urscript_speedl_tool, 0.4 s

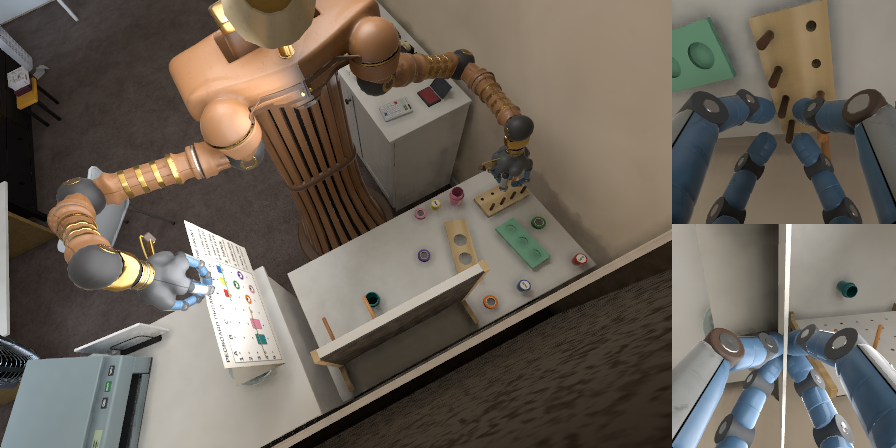R -472 790 210, 19 98 10, 93 -15 -33, 3, tips 0 -11 178, 12 0 178, 0 12 179, -11 0 178. L 462 1222 687, 12 99 -11, -85 16 50, 29, tips 0 24 179, 24 0 179, 0 -24 179, -24 0 179. Base. Camera 2141, -15 90 41, 99 17 0

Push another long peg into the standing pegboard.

speedl(in_tool([0.001, 0.001, 0.000, 0.00, 0.00, 0.00]), a=5) # right
rq_move(255) # right
set_thumb([0.000, 0.000, 0.000]) # right
set_index([0.000, 0.000, -0.002]) # right
set_middle([0.000, 0.000, 0.000]) # right
set_ring([-0.003, 0.000, 0.004]) # right
speedl(in_tool([-0.118, 0.010, -0.002, -0.37, -0.08, -0.15]), a=5) # left
rq_move(217) # left
set_thumb([0.000, 0.000, 0.000]) # left
set_index([0.000, 0.000, 0.000]) # left
set_middle([0.000, 0.000, 0.000]) # left
set_ring([0.000, 0.000, 0.000]) # left
set_base([0.000, 0.000, 0.000])
